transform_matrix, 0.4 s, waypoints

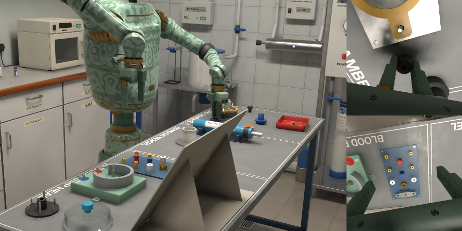R 308 -479 225, 0 0 -100, 0 100 0, 110. L 409 174 31, 0 0 -100, 83 -56 0, 25. Base. Camera 1057 -1883 601, -38 89 -26, 92 40 3
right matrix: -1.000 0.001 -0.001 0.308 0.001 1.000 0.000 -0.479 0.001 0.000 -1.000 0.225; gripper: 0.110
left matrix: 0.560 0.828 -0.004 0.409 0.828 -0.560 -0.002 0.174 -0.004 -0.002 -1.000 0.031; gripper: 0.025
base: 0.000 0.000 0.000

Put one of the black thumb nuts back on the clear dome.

right matrix: -1.000 0.002 0.000 0.308 0.002 1.000 0.000 -0.479 0.000 0.000 -1.000 0.225
left matrix: 0.157 0.988 -0.009 0.411 0.988 -0.157 0.003 0.176 0.001 -0.009 -1.000 0.071; gripper: 0.012
base: 0.000 0.000 0.001
